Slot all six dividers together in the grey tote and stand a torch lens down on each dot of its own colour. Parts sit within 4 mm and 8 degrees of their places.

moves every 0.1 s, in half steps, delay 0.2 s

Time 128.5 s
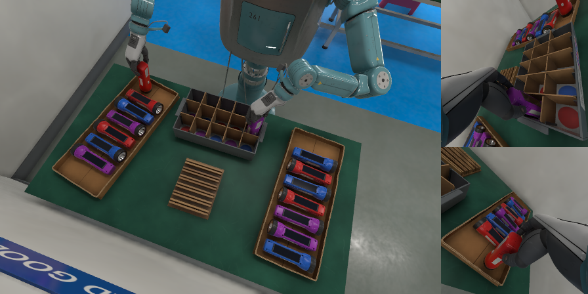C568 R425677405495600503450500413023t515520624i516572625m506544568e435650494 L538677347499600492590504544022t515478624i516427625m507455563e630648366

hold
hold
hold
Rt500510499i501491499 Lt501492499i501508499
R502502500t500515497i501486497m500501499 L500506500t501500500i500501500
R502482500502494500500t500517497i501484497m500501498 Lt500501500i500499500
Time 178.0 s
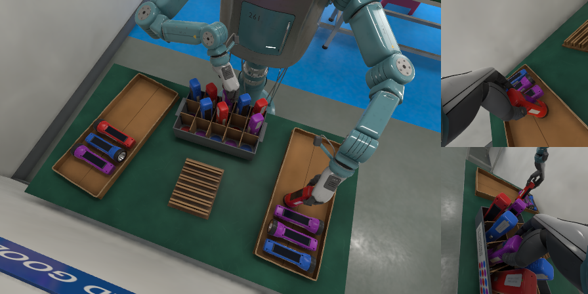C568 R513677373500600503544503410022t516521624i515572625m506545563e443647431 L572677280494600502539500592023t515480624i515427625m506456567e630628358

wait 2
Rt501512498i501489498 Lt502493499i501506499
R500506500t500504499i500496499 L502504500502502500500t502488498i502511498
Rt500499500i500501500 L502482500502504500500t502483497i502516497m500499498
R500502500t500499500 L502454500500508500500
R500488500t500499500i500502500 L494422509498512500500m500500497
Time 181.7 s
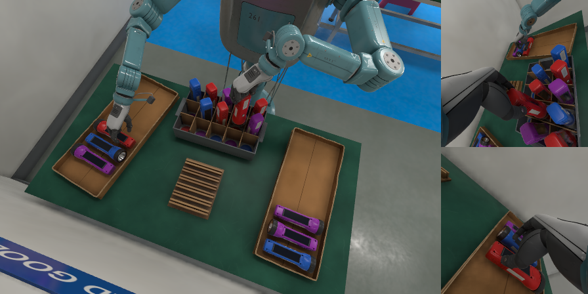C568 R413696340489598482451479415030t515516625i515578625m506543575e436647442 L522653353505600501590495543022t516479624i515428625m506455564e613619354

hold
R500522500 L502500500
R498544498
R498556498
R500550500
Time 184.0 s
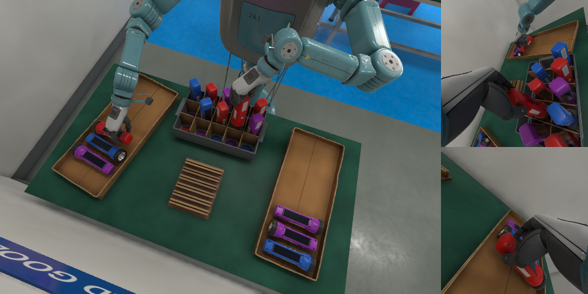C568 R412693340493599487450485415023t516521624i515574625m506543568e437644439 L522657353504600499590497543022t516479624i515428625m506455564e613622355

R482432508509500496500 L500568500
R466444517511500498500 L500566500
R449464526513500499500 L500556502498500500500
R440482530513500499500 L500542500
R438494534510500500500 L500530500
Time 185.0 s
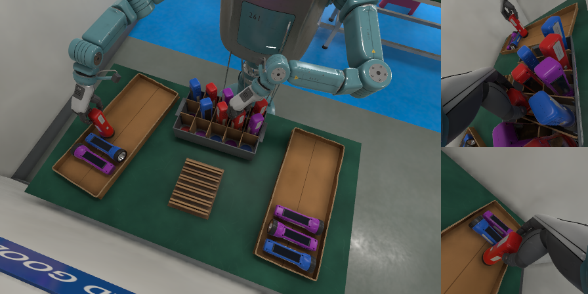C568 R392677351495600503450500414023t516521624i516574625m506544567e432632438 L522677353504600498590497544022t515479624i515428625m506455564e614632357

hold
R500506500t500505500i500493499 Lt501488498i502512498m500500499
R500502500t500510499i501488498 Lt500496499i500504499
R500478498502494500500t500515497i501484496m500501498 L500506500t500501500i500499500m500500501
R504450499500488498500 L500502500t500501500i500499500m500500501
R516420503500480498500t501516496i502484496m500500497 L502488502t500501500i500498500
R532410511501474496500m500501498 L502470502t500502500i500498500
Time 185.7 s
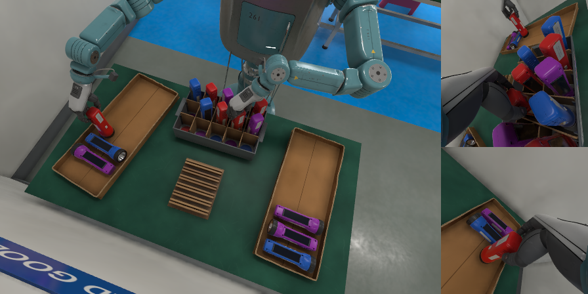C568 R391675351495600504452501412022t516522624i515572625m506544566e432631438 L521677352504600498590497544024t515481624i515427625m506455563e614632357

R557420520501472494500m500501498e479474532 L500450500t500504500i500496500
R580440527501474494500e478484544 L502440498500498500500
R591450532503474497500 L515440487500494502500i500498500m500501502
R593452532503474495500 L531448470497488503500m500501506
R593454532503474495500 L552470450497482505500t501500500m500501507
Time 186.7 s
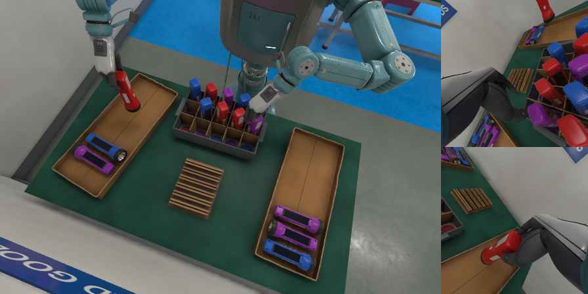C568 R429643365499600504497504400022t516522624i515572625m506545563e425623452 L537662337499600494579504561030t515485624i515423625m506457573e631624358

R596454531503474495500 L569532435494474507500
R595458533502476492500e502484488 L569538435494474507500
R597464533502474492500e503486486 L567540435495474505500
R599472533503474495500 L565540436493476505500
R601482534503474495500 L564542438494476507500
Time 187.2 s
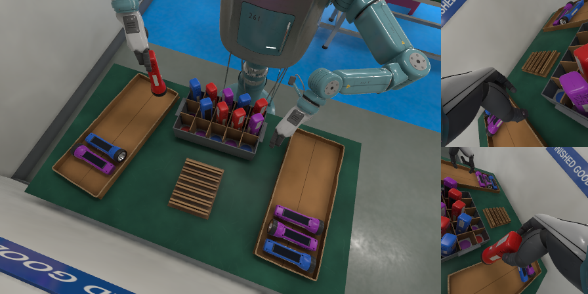C568 R454631373502600506520505402022t516522624i515572625m506545563e425620450 L555669319494599489562512578030t515485624i515423625m506457574e644628364

R599488533501474494500 L566544438494476507500
R582494528501478496500 L561552445495478505500
R559498521501486496500 L551562454495480505500e510518512
R532500511501492496500 L531560470497488503500
L515550485498494502500
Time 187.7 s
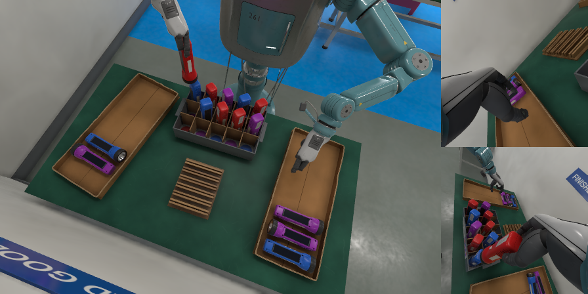C568 R478627382504600507541505409022t516522624i515572625m506545563e427620443 L572682303492598483543519588030t515485624i515423625m506457574e650633369

L503528497
L500510500
hold
hold
B504500500
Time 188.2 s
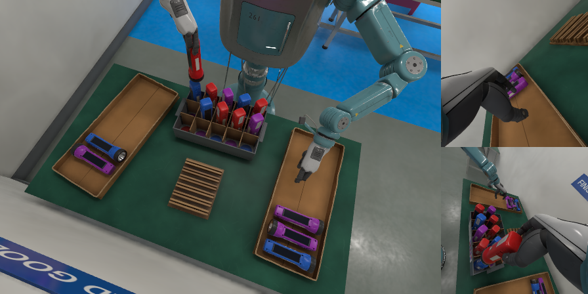C568 R481627383505600508544505410022t516522624i515572625m506545563e427620443 L575690300492598481539520590030t515485624i515423625m506457574e650636370

B516500500
B531500500
B544500499
B551499499
B551499499
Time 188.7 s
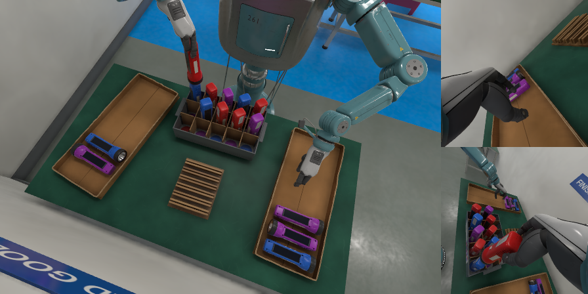C568 R478627374505600508543505410022t516522624i515572625m506545563e423620432 L572690292492598481539521590030t515485624i515423625m506457574e645636358

B545500500
B534500500
B518500500
L501498504
hold
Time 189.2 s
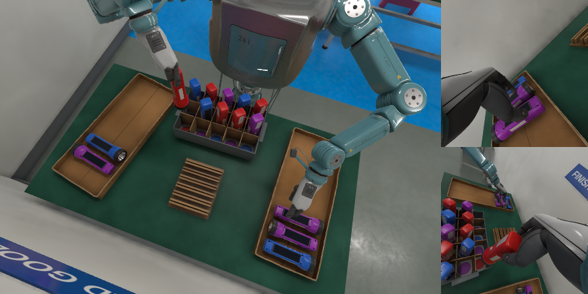C568 R468627351505600508543505410022t516522624i515572625m506545563e415620412 L562691269492598482539520590030t515485624i515423625m506457574e637636338

hold
hold
hold
hold
hold
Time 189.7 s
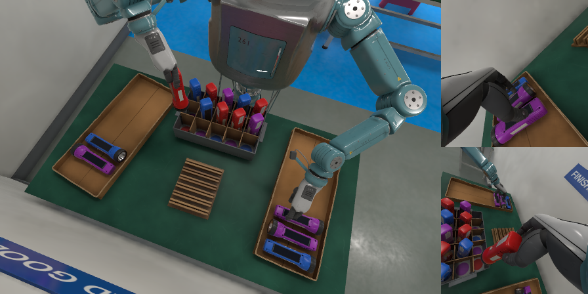C568 R469627352505600508543505410022t516522624i515572625m506545563e415620412 L563691269492598481539520590030t515485624i515423625m506457574e638636338

hold
R500512500497500503500
R502526502497498505500
R501540504497498503500
R500548502
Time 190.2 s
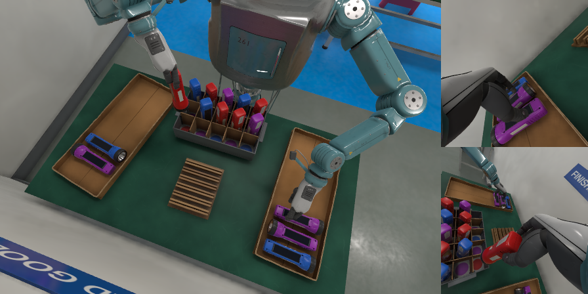C568 R469629352503600507543505410022t516522624i515572625m506545563e415621413 L563690269492598481539520590030t515485624i515423625m506457574e638636338

R500552500500500502500
R500554500
R500554500
R500554500
R500550500
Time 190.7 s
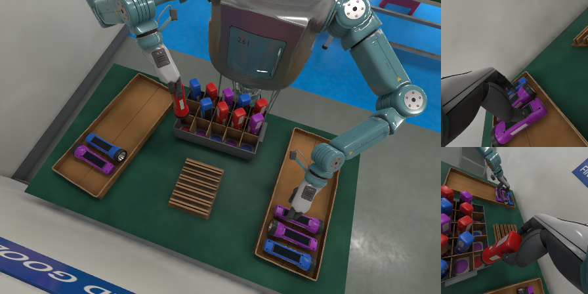C568 R469642352502600506544505410022t516522624i515572625m506545563e414627419 L563690269492598481539520590030t515485624i515423625m506457574e638636338

R500544500
R502526500
hold
hold
hold
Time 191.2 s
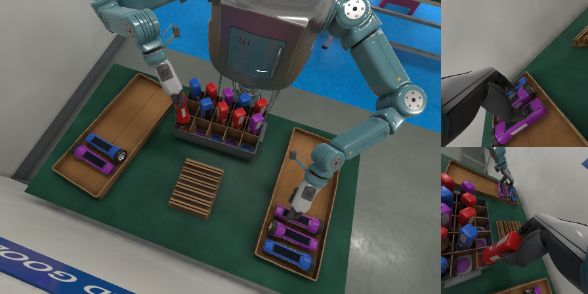C568 R469653352502600506544505410022t516522624i515572625m506545563e414631422 L563690269492598481539520590030t515485624i515423625m506457574e638636338

L500522498
L498544498
L498558498
L500558498
L500556498
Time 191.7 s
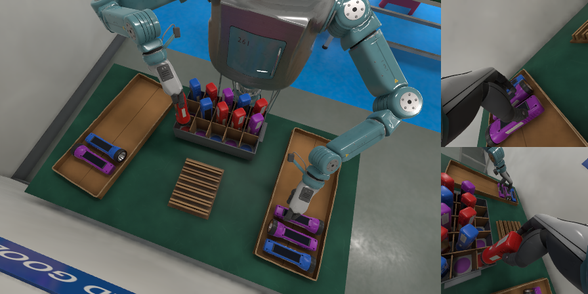C568 R469653352502600506544505410022t516522624i515572625m506545563e414631422 L562698269492598482539520590030t515485624i515423625m506457574e636639339

L500548500
L500530500
hold
hold
hold
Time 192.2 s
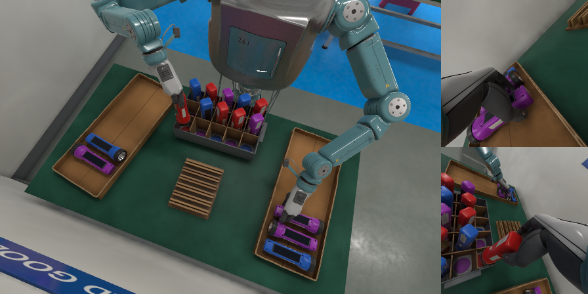C568 R469652352502600506544505410022t516522624i515572625m506545563e414631422 L562708268492598481539520590030t515485624i515423625m506457574e633644340

hold
Lt499497500i500503500
Lt499495500i500505500
Lt500495500
Lt500495500i500505500
Lt500499500i500502500
Lt501496499i501505499m500500498
R498502500 L500496500m500500497
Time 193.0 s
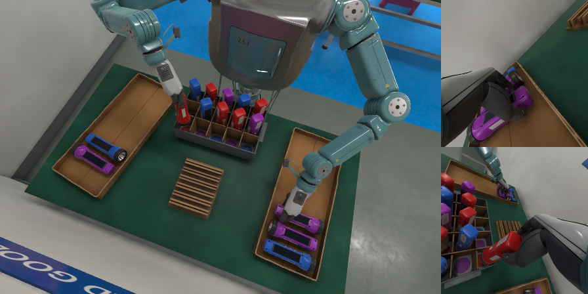C568 R469653352502600506544505410022t516522624i515572625m506545563e414631422 L562708269492598481539520590024t515481625i515426626m506457574e633644340

R498512500 L500476500502500498500t501495499i501505499m500500497
R500526500500500498500 L498452498505500497500m500500497
R500542500 L498436498507500497500t500494500m500500497e507460485
R500554500 L498428498509500496500
R500566500 L498426498509500496500
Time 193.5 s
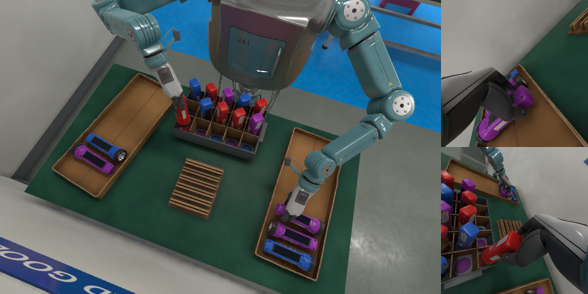C568 R469658352502600506544505410022t516522624i515572625m506545563e414633424 L562699268493598484539517590024t516481624i515428625m506457569e635639338

R500570500 L501426496509500496500
R500566500 L509428494509502496500
R500554500 L521434488509502494500
R500540500 L541454480508500491500
R500526500 L557472473508498491500
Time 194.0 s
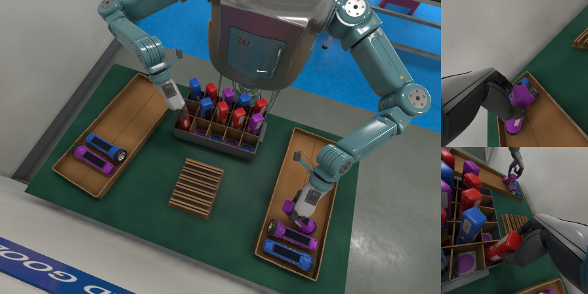C568 R469675352503600506544504410022t516522624i515572625m506545563e415639428 L564681267497600492541508591023t515480625i515427625m506457568e636630335

R502514500 L564488469506498491500
L564496469504500491500
L559504474502500490500e509488504
L547508479e509490504
L527508487
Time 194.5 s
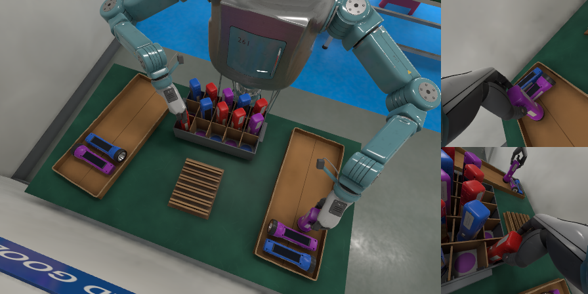C568 R469678352502600506544504410022t516522624i515573625m506545563e416641429 L580677260505600497540501591023t516480625i516427625m506457568e638625336

hold
L502506500500500498500
hold
hold
R500502500t501508499i501492499 Lt499491498i500509499m500499499
Rt501500500i500499500 L498500500t500486497i501514498m500499498
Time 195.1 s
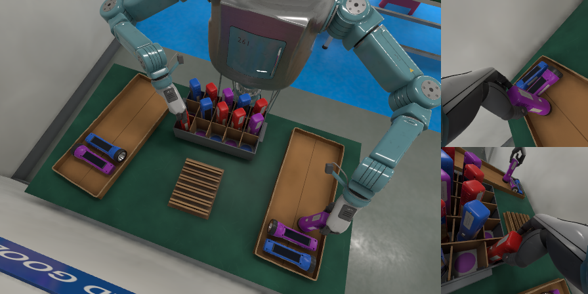C568 R469678352502600506544504410022t516522624i515573625m506545563e416641429 L584677258507600497540500591023t516480625i516428625m506457568e639625336

R502500500t500499500i500501500 L498478502500502500500t500484496i501516496m500500497
R502496500t500499500i500501500 L495450503500506500500t500483496i502517496m500500497
R500484502t500498500i500502500 L487422512500510500500
R500468502t500497500i500502500 L474416527502512500500m500499498
R500450500i500502500 L453430547502512500500
R498440500500502500500t500497500m500499504 L435452564502512500500
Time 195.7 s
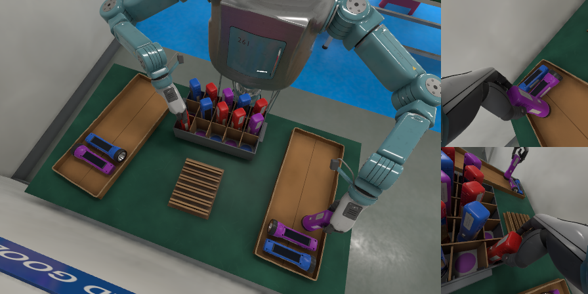C568 R469676352502600506544504410026t516519624i515575625m506545563e415639428 L582666260506600497545500589022t515479624i515429625m507456564e640621336

R478444495498508500500m500498507 L428464571502510500500
R454456494496514501500i500501500m500498508 L425466572504510501500e488484491
R428486493495522503500m500500506 L427466572504512501500
R410512491493528503500m500500504 L427466574502512500500
R402528489491532502500 L427466572502510502500
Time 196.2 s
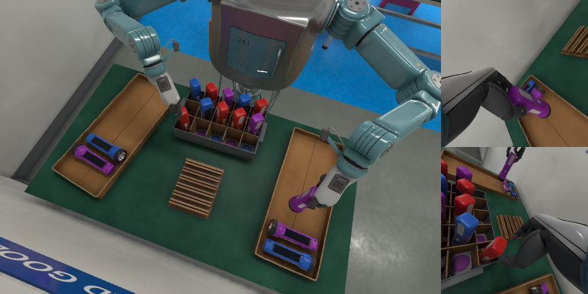C568 R462663351502600504537503407029t515516624i515577625m506543571e413633431 L565654277506600498554499584022t515479624i515429625m507455563e637617334

R400530489491532502500m500500502 L425466572502510502500
R402530489491532502500 L427466572502512500500
R402530489491532502500 L427466572502512500500e452480477
R402530489491532502500 L427466572504512501500e448478477
R402530489491530502500e498490520 L427466572504510501500e441476477
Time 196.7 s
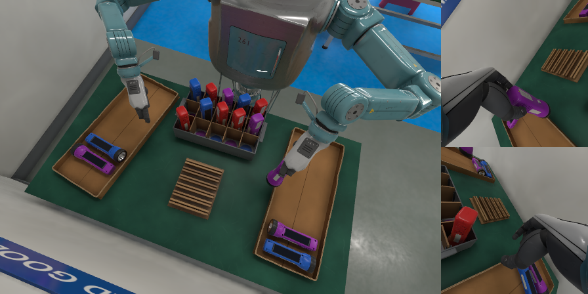C568 R437670348501600496509496400030t515516624i515578625m506543574e412630443 L546645297505600498562498578022t515479624i515429625m507455563e627614329

R402530489491532504500 L428466571502510500500
R402528489491532504500 L427466572502512500500
R404530490491532502500 L427468572502512500500
R402530487491532502500 L427470572502512500500
R402530487491532504500 L427472572502510500500
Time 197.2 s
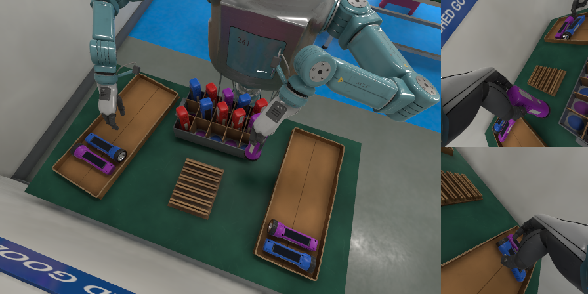C568 R410678345497599489481489403030t515516624i515578625m506543574e412630446 L527636316505600500570497571022t515479624i515429625m507455563e609607324

R404532490491530504500 L425478574502510502500
R412542491491528502500 L425484576502512502500e417474507
R422552492493526503500 L425490576502512500500
R448556493495518503500 L425494576502512500500t502483496
R476552497 L425498576504512501500
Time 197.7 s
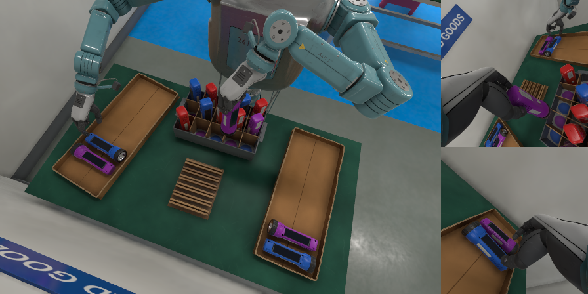C568 R385687342491598483455481413030t515516624i515578625m506543574e413636442 L507630336504600500577497564022t515479624i515429625m507455563e587601325

R494532499500504500500 L425498576502510502500
R500510500500502500500 L425500576502510502500
L425500576502512502500e427474538
L427506572502512502500e440452542
L445524556502510502500e458456536
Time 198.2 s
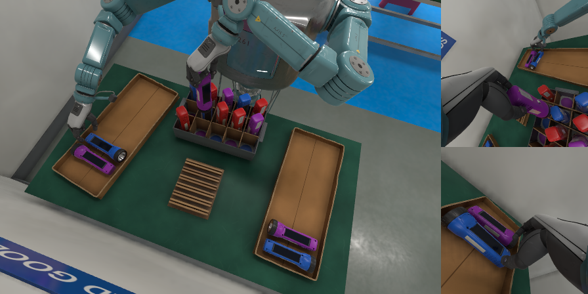C568 R380696341489598483450480416030t515516624i515578625m506543574e415640440 L487630356504600502583496556022t515479624i515428625m507455563e564597333

L466544536502510502500e479474522
Re498502498 L486556516502508500500e491510502
L495558503502506500500
L500558500502506502500
L502558500502506502500
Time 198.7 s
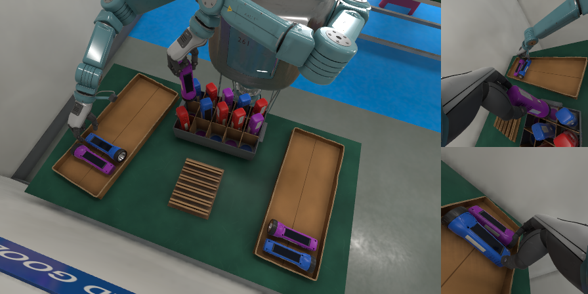C568 R380696341489598483450480416030t515516624i515578625m506543574e415640440 L476639367504600503587495548022t515479624i515428625m507455563e558594337

L500552498502506500500
L500546498500506500500
L500528500
hold
L500500500
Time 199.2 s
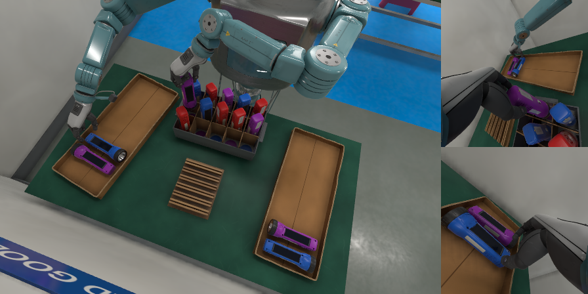C568 R380696341489598483450480416030t515516624i515578625m506543574e415640440 L476653367503600503590496544022t515479624i515428625m507455563e558602335

hold
hold
R500516498
R499532496
R499542496
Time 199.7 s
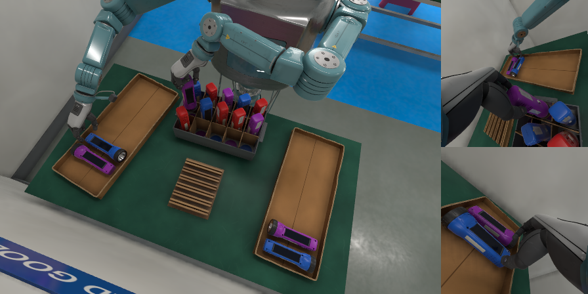C568 R380696341489598483450480416030t515516624i515578625m506543574e415641439 L476654367503600503590496543022t515479624i515428625m507455563e558602335

R500542498
R500540500
R500534500
R500520500
hold
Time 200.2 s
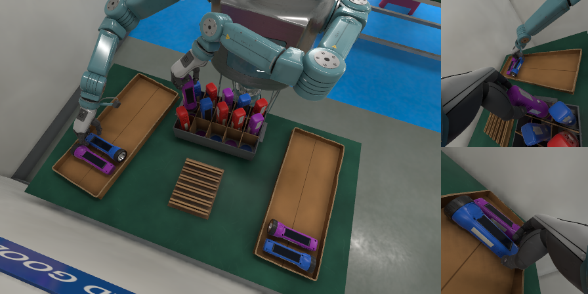C568 R380706341490598483450480416030t515516624i515578625m506543574e417646437 L476653367503600503590496544022t515479624i515428625m507455563e558602335

hold
hold
Rt500505500i500495500
hold
Ri500495500
Rt500499500i500499500
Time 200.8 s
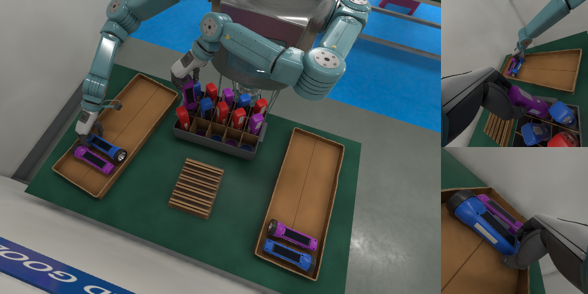C568 R380708341489598483450480416026t516518624i515575625m506543574e417646436 L476653367503600503590496544022t515479624i515428625m507455563e558602335

Rt500503500i500496500m500500499
Ri500496499m500500497
R498486500t500505499i500495499
R498464500502500498500t500505499m500500497 L500498500498500502500
R498442500505500497500t500506499m500500497 L500502500
R500430500507500495500m500500497 L502512498496500501500
R500426498509500494500m500500497 L502526500
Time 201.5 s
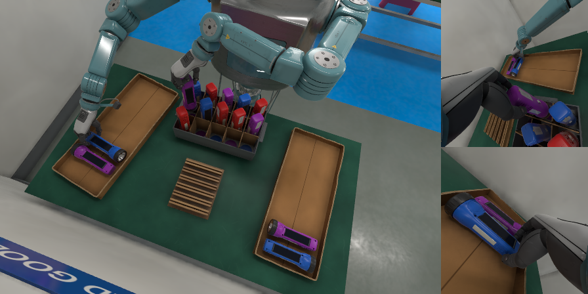C568 R380703341490598484450481416024t515520624i515573625m507543571e416643437 L476653367502600502590497543022t515479624i515428625m507455563e558602335

R498424498509500496500 L500542500
R503428495507500495500 L500558500e497554497
R515432489508502493500 L500570500e498584498
R529444480508502491500 L500570500e502590500
R545462469506500489500 L500564498e503582505
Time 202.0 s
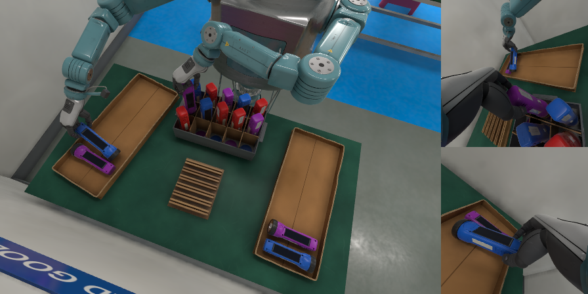C568 R380684340494599491449489415023t515520624i515573625m507544567e413636435 L476664367502600501590498544022t515479624i515428625m507455563e558613334

R557480463506498489500 L500550498e505562505
R561492462504498491500 L500534500e505544505
R557500463502500490500 L500520500e503526503
R549506470e508506473
R535508479499500496500e504502482
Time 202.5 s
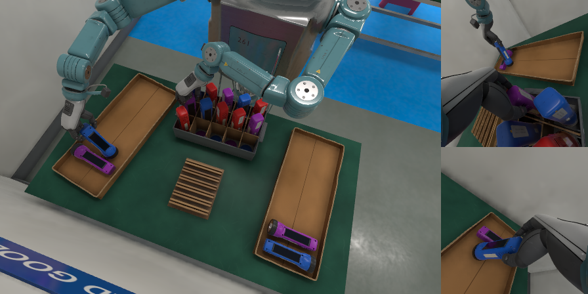C568 R394677332503600496448498414023t515520624i515573625m507544567e415637425 L476677367502600501590498544022t515479624i515428625m507455563e559628336

R517508489
hold
hold
L502504500
Rt500506499i501494499 Lt500488498i501513498
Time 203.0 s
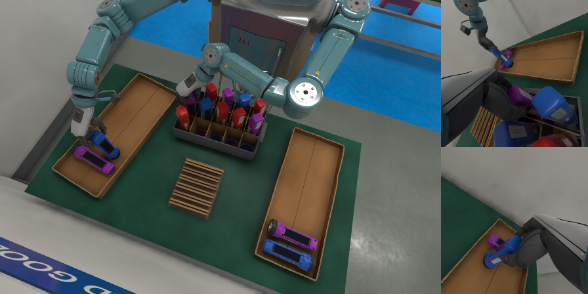C568 R400677328506600495448499414023t515520624i515573625m507544567e416637423 L476677367502600501590498544022t515479624i515428625m507455563e558628336

Rt501511498i502489498 Lt500496499i500504499
R500502502t501516497i502484497m500501499 Lt500501500i500499500
R500480502502496500500m500501498 L500502498t500501500
R502450500502490500500t502517497m500500497 L500498498t500502500i500499500
R512418501500484500500m500500497 L502484500t500502500i500498500
R530408504500480500500 L502468502t500504500i500496500
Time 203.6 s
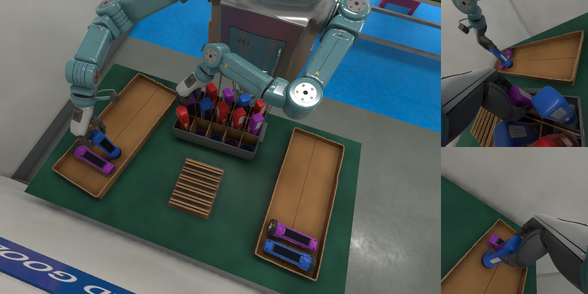C568 R400672328505600496451500413022t515521624i515572625m507545565e415635423 L476677367502600501590498544026t515481624i515426625m507455563e559628335

R556414508500478502500 L500450502t500503500
R578428510502478502500 L502440498500498500500m500501503
R587436512502480500500 L514438483500496502500m500502507
R589438513502480500500 L530446464498494502500m500502508e534454475
R590438511502480500500 L551466443498492502500m500500506e558462465
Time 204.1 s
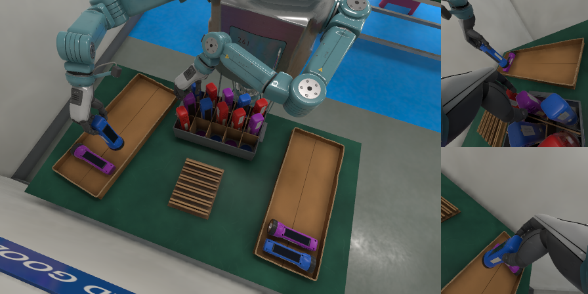C568 R416651330505600498468499405022t515521624i515572625m507545563e414629422 L477665366501600500589499545030t515484624i515423625m507456566e559622334

R590438511502478500500 L564488428498488502500m500499505e577484463
R592440511502478500500 L570500419498486502500e589500466
R594444512502480500500 L571502417497486503500e592502472
R598452513502480500500 L570504419497486503500
R599462513502478500500 L572508419498486502500
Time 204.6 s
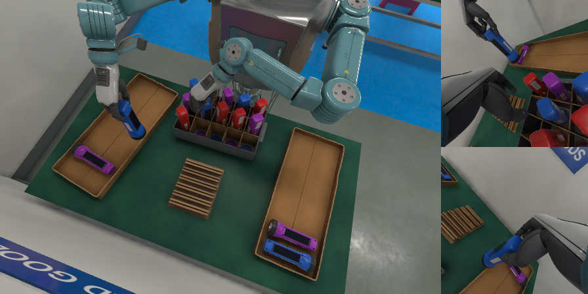C568 R440636333504600500487500401022t515521624i515572625m507545563e415624414 L493660347499600498584502554030t515485624i515423625m507456574e579617325

R603472514500478500500 L570510419496488501500
R605480514500478500500 L570514421496488501500
R607490515502480500500e525488452 L570518423497486503500
R607496515502480500500 L570522421497486503500
R609498515502480502500 L568522420495486503500e579504513
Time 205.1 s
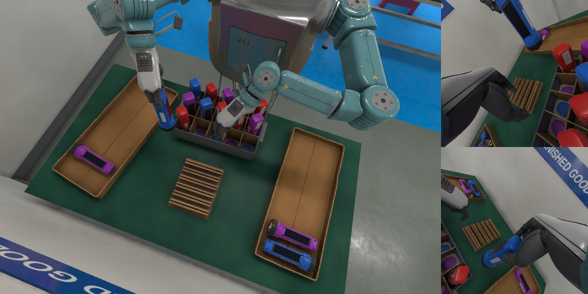C568 R467629337502600501506501400022t515521624i515572625m507545563e421621402 L512664325497600495577506564030t515485624i515423625m506456574e604620323

R609500515502480502500 L568522420496486501500
R607500515502478500500 L570522421498488502500
R603504514500478500500e543484450 L570524421497488503500
R581522511500480500500e527486471 L570524421497486503500
R554544507502482500500e513508488 L570522421495486503500
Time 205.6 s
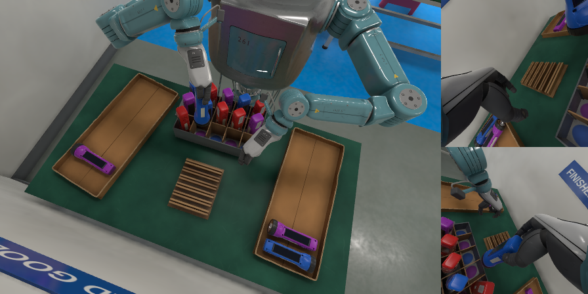C568 R496629341500600502525502403022t515521624i515572625m507545563e432618387 L530670304495600492569510572030t515485624i515423625m506456574e623622328

R523556505502484500500 L568522422495486503500
R508560502500488500500 L568524422498486502500
R500558500500490500500 L568522420498486502500
R498556500500490500500 L570522421495488503500e526498514
R500554500500490500500 L570522423495488503500
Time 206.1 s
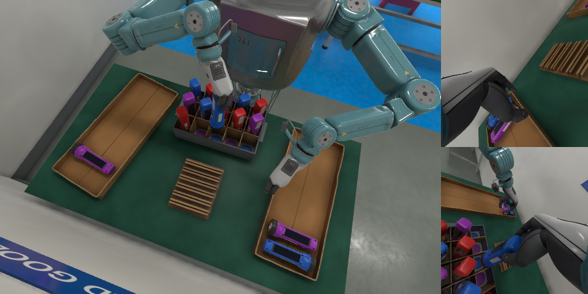C568 R503643342499600503538503407022t515521624i515572625m507545563e433624388 L549676283494599488559513580030t515485624i515423625m506456574e635624333

R500548500500490500500 L570522421495486503500
R498528500 L568524420497486503500
L568522422497486503500
R500500500 L568522422495486503500
L568524422495488503500
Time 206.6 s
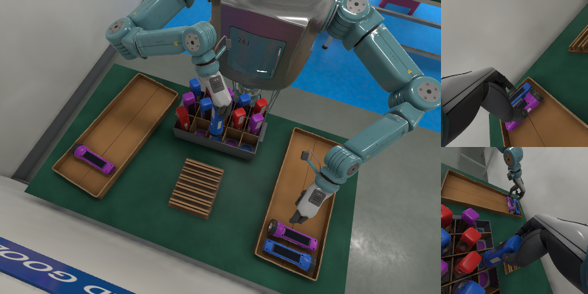C568 R503652342499600503544503410022t515521624i515572625m507545563e431631391 L567682262492599485548517586030t515485624i515423625m506456574e638625335

L565534426496488501500
L559544433498488502500e474512488
L538552455498492502500
L519548477
L507534495
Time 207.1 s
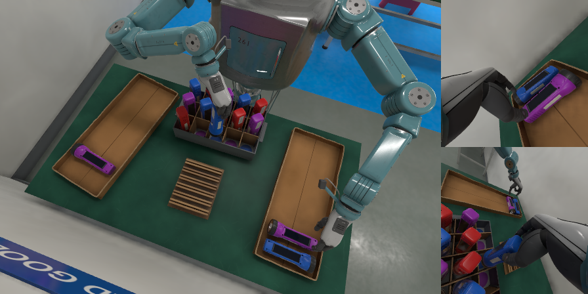C568 R503653342499600503544503410022t515521624i515572625m507545563e431631391 L582691244492598481539520590030t515485624i515423625m507456574e633628333

hold
hold
hold
hold
L497514497
